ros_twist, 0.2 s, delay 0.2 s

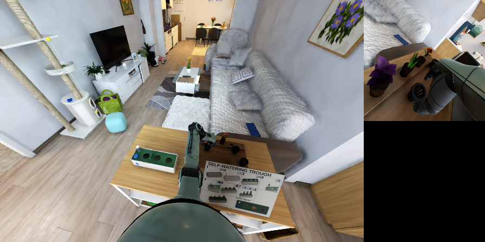R 715 -217 93, 0 -4 -100, 7 -100 4, 48, tips 20 10 149, 19 102 150, 8 53 90, -14 49 80. Base. Camera 138 0 930, 71 0 -70, 0 -100 0

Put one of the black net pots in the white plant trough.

twist: {linear: {x: 0.000, y: -0.001, z: -0.022}, angular: {x: 0.00, y: 0.00, z: 0.00}}
gripper: {position: 0.048}
thumb: {thumb_x: 0.000, thumb_y: 0.000, thumb_z: 0.000}
index: {index_x: 0.000, index_y: 0.000, index_z: 0.000}
middle: {middle_x: 0.000, middle_y: 0.000, middle_z: 0.000}
ring: {ring_x: 0.000, ring_y: 0.000, ring_z: 0.000}
cmd_vel: {linear: {x: 0.000, y: 0.000}, angular: {z: 0.00}}
